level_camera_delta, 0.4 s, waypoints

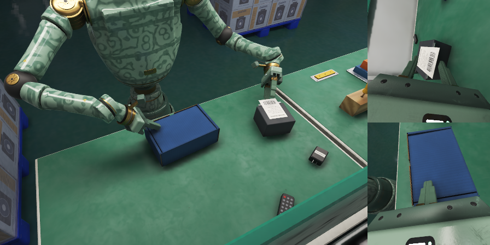R -110 643 579, 67 70 26, 47 -13 -87, 0. L 356 646 742, -20 39 -90, -8 91 41, 52. Base. Camera 1536, -1 73 68, 100 1 0

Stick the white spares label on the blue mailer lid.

R500504500500500501500 L498504493500500500500 B500500500
